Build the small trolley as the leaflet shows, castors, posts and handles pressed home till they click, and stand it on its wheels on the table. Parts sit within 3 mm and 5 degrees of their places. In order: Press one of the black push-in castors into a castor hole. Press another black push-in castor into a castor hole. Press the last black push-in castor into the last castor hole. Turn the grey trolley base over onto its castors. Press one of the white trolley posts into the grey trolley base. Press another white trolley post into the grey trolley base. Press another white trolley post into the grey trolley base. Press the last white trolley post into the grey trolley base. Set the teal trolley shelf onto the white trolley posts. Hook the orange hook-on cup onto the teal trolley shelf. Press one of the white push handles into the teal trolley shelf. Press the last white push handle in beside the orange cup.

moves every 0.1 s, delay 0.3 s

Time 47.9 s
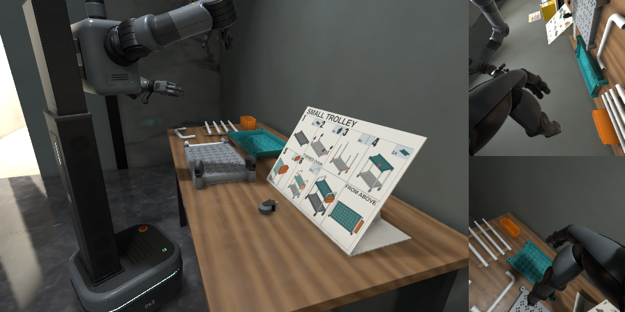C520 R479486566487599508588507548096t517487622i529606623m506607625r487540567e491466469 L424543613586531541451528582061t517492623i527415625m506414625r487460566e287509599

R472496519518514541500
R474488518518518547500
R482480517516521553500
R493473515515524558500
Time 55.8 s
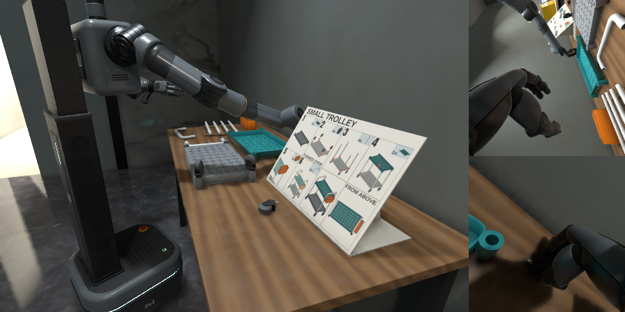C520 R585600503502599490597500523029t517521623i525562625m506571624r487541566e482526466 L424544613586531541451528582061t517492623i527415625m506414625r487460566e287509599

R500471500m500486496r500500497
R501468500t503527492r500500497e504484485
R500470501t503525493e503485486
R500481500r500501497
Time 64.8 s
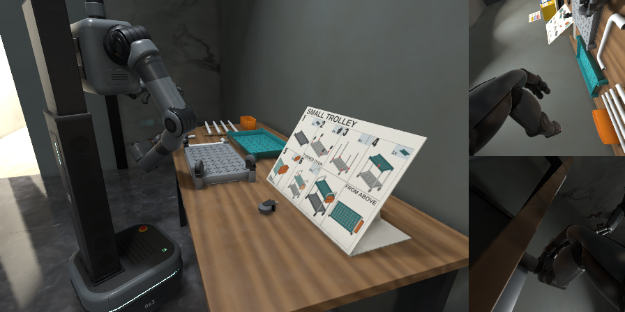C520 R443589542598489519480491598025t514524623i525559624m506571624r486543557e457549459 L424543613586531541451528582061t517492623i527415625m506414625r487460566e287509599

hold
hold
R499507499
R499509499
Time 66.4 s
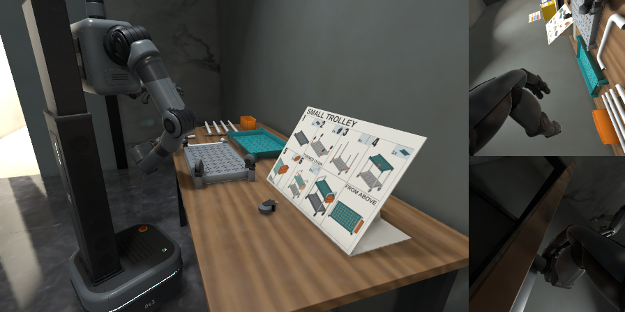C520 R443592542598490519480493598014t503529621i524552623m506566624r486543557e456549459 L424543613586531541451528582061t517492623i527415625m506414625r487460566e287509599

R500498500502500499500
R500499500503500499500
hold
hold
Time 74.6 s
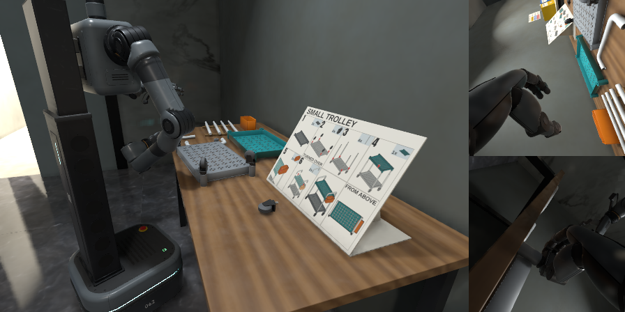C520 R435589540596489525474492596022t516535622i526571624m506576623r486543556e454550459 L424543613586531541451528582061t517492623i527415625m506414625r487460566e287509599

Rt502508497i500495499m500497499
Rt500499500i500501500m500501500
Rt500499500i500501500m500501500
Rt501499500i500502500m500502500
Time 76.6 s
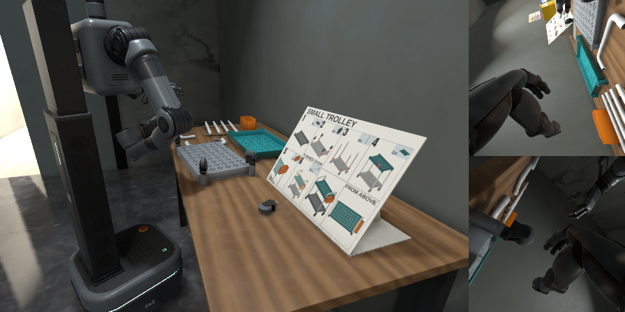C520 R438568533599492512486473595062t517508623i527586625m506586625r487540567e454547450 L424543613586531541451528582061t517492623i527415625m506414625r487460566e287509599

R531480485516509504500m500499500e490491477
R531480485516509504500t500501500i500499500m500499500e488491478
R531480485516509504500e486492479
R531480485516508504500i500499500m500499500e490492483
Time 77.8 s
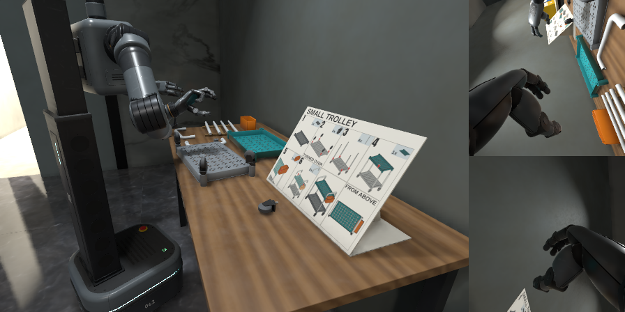C520 R479543512595519476528418550057t517510624i527584625m506584625r487540567e443537425 L424543613586531541451528582061t517492623i527415625m506414625r487460566e287509599

R526490480516509505500e482504497
R523494477516509505500e483503496
R520498474515508504500
R519502471516509504500
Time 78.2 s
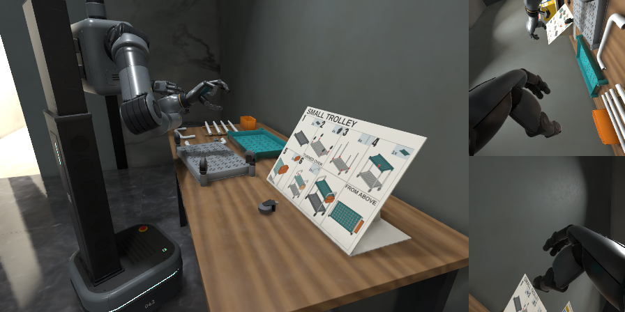C520 R492536504590532470539411524056t517510624i527583625m506583625r487540567e438537423 L424544613586531541451528582061t517492623i527415625m506414625r487460566e287509599

R517507469516509505500
R514511467516509505500
R511515465516509505500
R510518463516509505500e478490489
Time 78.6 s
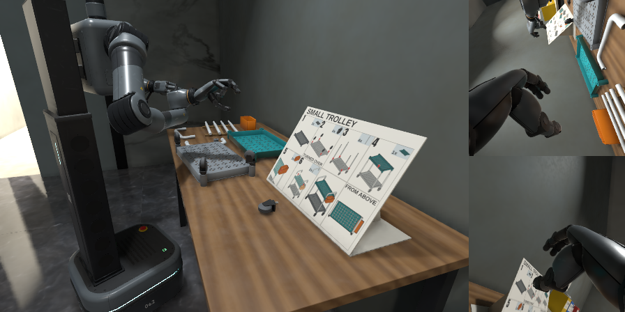C520 R500536492583546469547412497057t517510624i527583625m506583625r487540567e431536420 L424543613586531541451528582061t517492623i527415625m506414625r487460566e287509599

R509521461515509505500e477489489
R508523460515509505500e474490491
R507523460516509505500e473491493
R507523460516509505500e474491495
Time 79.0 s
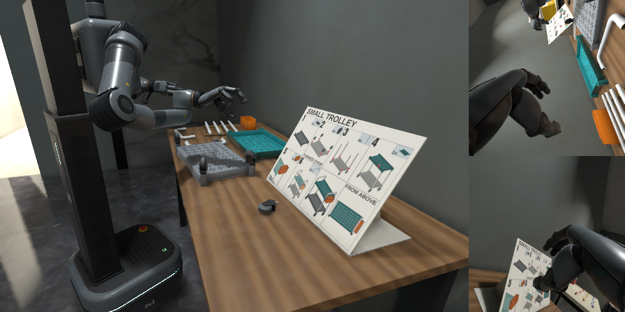C520 R505541479577557471551418473057t517510624i527583625m506583625r487540567e422533415 L424543613586531541451528582061t517492623i527415625m506414625r487460566e287509599

R507524460516509505500e475492497
R507524459516509505500e476492498
R507524459516509505500e479494500
R507524459516509505500e482495501
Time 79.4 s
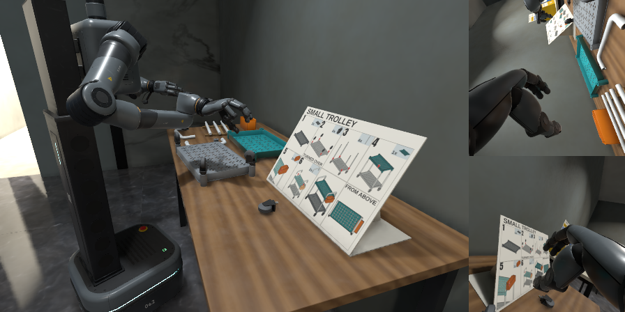C520 R509552459568570478551433446057t517510624i527583625m506583625r487540567e411528412 L424543613586531541451528582061t517492623i527415625m506414625r487460566e287509599

R507524460516509505500e485497501
R507524459515509505500e487498502
R507524459515509505500e490499502
R507524459516509505500e490506507
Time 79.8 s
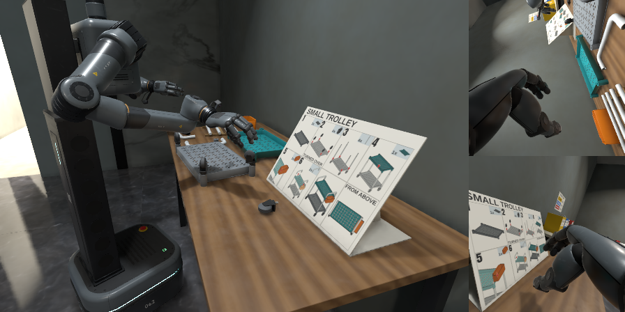C520 R512562442560579488547453425057t517510624i527583625m506583625r487540567e402525411 L424543613586531541451528582061t517492623i527415625m506414625r487460566e287509599

R507523459516509505500e491513511
R507523459516509505500e498509507
R507524460516508505500e505502500
R506522462515508505500e508499496
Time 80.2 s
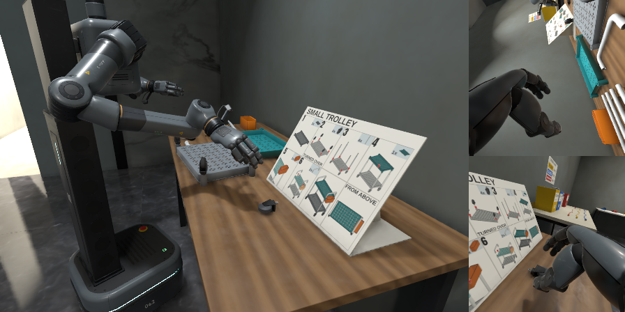C520 R515573425553585500539476411057t517510624i527583625m506583625r487540567e397525413 L424543613586531541451528582061t517492623i527415625m506414625r487460566e287509599

R504514476509505503500e506499497
R501504492
hold
hold
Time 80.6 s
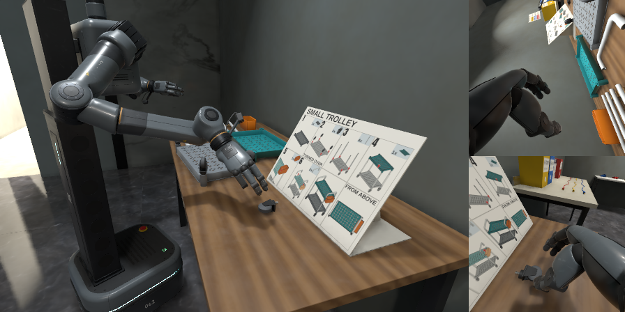C520 R518582409548586514528500404057t517510624i527583625m506583625r487540567e398527414 L424544613586531541451528582061t517492623i527415625m506414625r487460566e287509599

hold
hold
R500501500
R500501500
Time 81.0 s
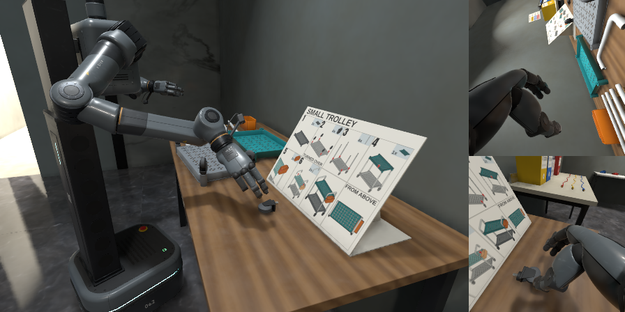C520 R518582408548586514528500404057t517510624i527583625m506583625r487540567e399527413 L424544614586531541451528582061t517492623i527415625m506414625r487460566e287509599

hold
hold
R513516503500499500500
R524531506500498500500
R523534507e524518509
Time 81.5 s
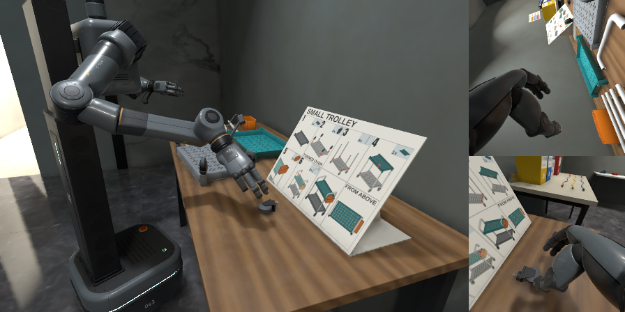C520 R518583408548587514528500404057t517510624i527583625m506583625r487540567e399527413 L424543613586531541451528582061t517492623i527415625m506414625r487460566e287509599

R515529505500499500500
R507522502
R501515500t500503500i500498500m500497500
R499509501t500505500i500496500m500495500
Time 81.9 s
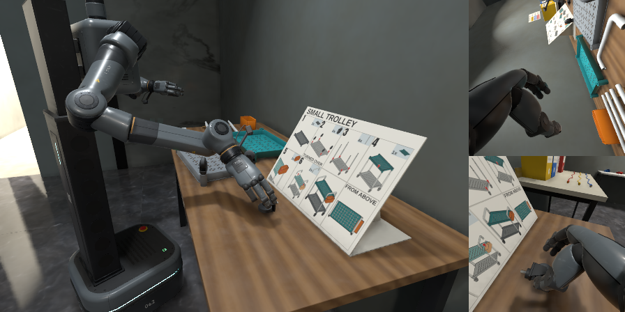C520 R525593410548587515530500405057t517510624i527583625m506583625r487540567e407533416 L424543613586531541451528582061t517492623i527415625m506414625r487460566e287509599

R500505500i500495500m500495500
R499505500t500504500i500495500m500495500
R499505501t500504500i500495500m500495500
Rt500504500i499495500m500495500
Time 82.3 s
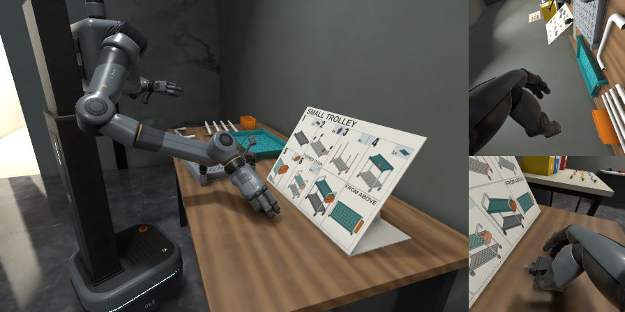C520 R527600411548586515531500405053t517512624i527581625m506581625r487540567e409536419 L424543613586531541451528582061t517492623i527415625m506414625r487460566e287509599

Rt500504500i499494500m500495500
Rt500504500i499494500m500495500
Rt500504500i499494500m500495500
Rt500504500i499494500m500495500
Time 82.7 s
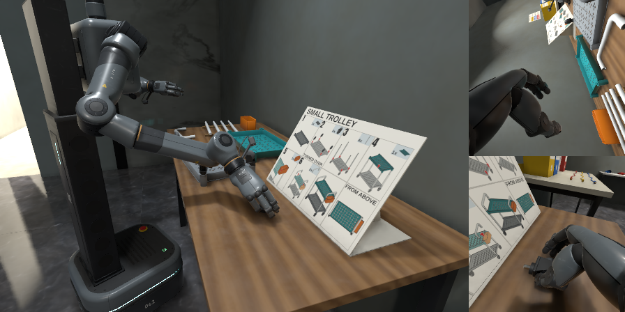C520 R527600410548586514531499405044t517517624i526575625m506580625r487540567e409537419 L424544613586531541451528582061t517492623i527415625m506414625r487460566e287509599

Rt500504500i499494500m500499500
Rt500505500i499494500
Rt500505500i499494500
Rt500506499i500496499m500497500r500500499
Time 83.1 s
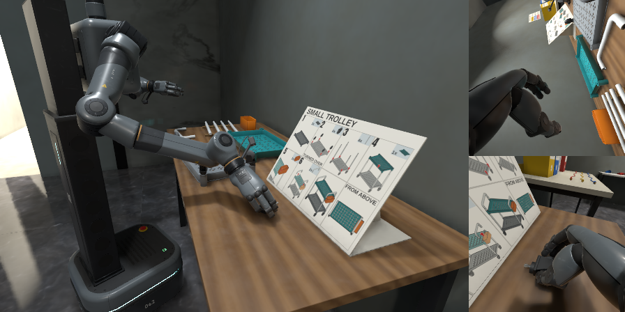C520 R527600410548586514531499405035t517522624i525567625m506579625r487540567e409537419 L424543613586531541451528582061t517492623i527415625m506414625r487460566e287509599

Rt502519494i499489496m500489498r500500497
Rt503532488i499483493m500483496
Rt505534485i498480491m500483495r500500497
Rt505534486i498478491m500484496r500500497
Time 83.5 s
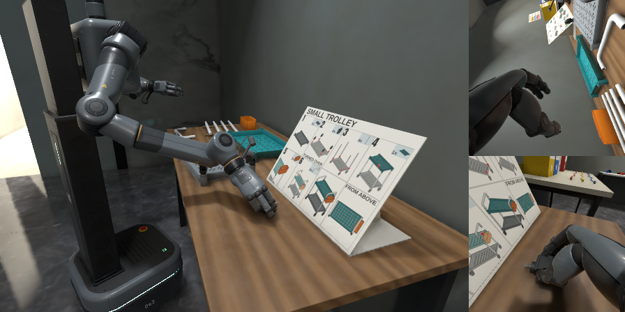C520 R527600410548586514531499405031t517525624i525563626m506580624r487540567e409537419 L424544613586531541451528582061t517492623i527415625m506414625r487460566e287509599

R500502501r500500497
R500496501r500500497
R500488501r500500497
R500478500t505531487i498480492m500486496e498489490
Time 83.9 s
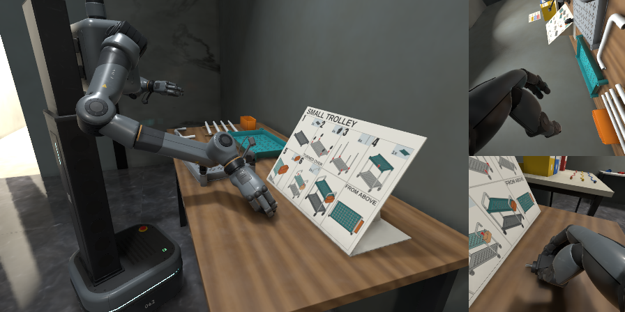C520 R527600411548586515531499405024t516529623i525563625m506576623r487540564e409537419 L424543613586531541451528582061t517492623i527415625m506414625r487460566e287509599

R499471500t504524492i499484495m500490498r500501497e498485488
R500467500
R500470500
R501482500m500489497r500501499
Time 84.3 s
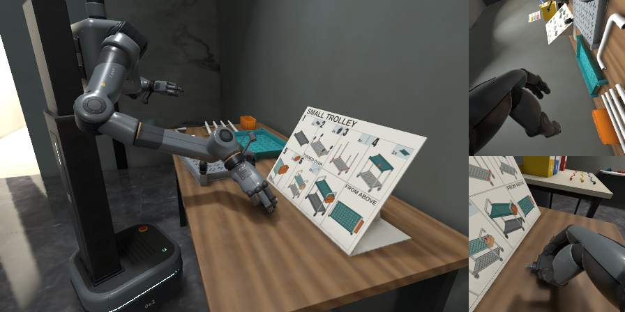C520 R527597411548587515530500405024t516528623i525562625m506575624r487540560e408534417 L424543613586531541451528582061t517492623i527415625m506414625r487460566e287509599

hold
hold
hold
R491495517494495501500
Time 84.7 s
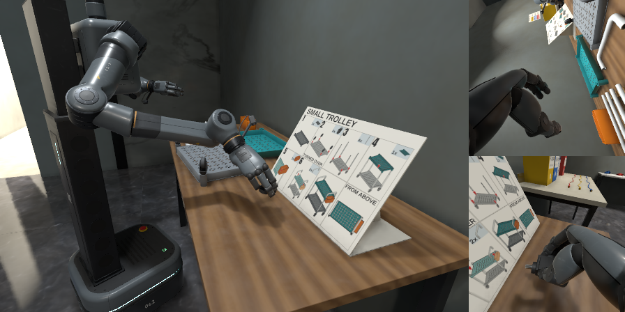C520 R527584411548586515530500405025t516528623i525562625m506575624r487542557e407530414 L424543613586531541451528582061t517492623i527415625m506414625r487460566e287509599

R483491535488490502500e490494497
R480490542486488502500t505526491i499483494m500489497r500501500e491493496
R481490542486488502500t506529489i498481493m500487496e494494497
R481491542486488503500t506533486i498479491m500485495e497494497
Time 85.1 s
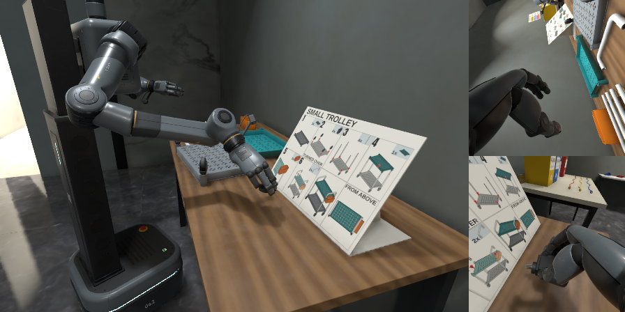C520 R526583414547587514533497406025t516528623i525562625m506575624r487542557e406529414 L424543613586531541451528582061t517492623i527415625m506414625r487460566e287509599

R481491543486488503500t506534485m500485495e501495497
R480491542486488502500e504496497
R480491542486488502500e507497497
R480491542487488503500e511499498
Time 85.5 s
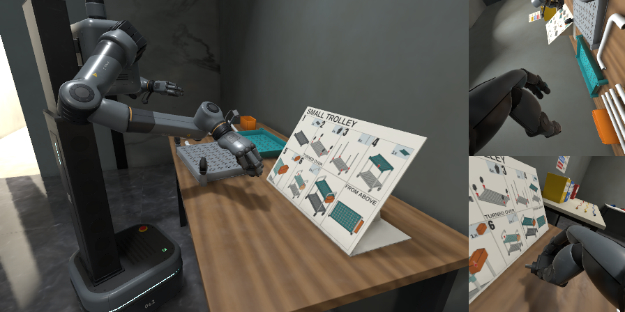C520 R517578431542591502549479416024t517528623i525562625m506575624r486543557e403527412 L424543613586531541451528582061t517492623i527415625m506414625r487460566e287509599

R481491543487488503500e515502499
R481492542486488503500e518505501
R481492542486488503500e521508503
R481493543486488503500e524511506
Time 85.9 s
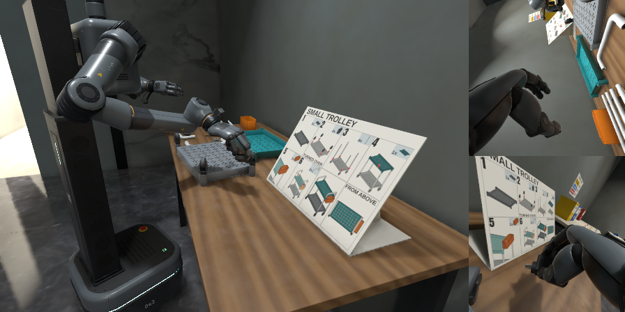C520 R508574449540591490564464432024t517528623i525562625m506574624r486543557e406526411 L424543613586531541451528582061t517492623i527415625m506414625r487460566e287509599

R482494543486488503500e526515510
R485495543486488503500e525519515
R486497543486488503500e512528524
R487498544486488503500e498535532
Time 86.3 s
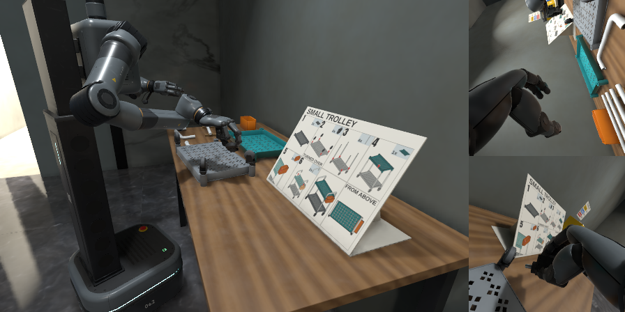C520 R499571467540589478575454453024t517528623i525562625m506574624r486543557e415529413 L424543613586531541451528582061t517492623i527415625m506414625r487460566e287509599

R487499545487488503500e492535537
R488501546487488502500e499529535
R490503545487488502500e501525535
R492504545486488503500e505522535
